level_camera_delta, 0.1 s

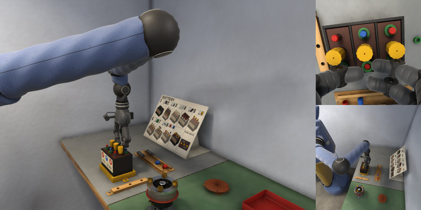R -155 431 1018, 0 100 -1, -41 0 91, 7, tips 0 -18 159, 15 14 161, -15 9 159. Base. Camera 558, 0 23 97, 100 -1 0

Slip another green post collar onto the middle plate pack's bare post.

R500503500500500500493t500504497i500494497m500501500
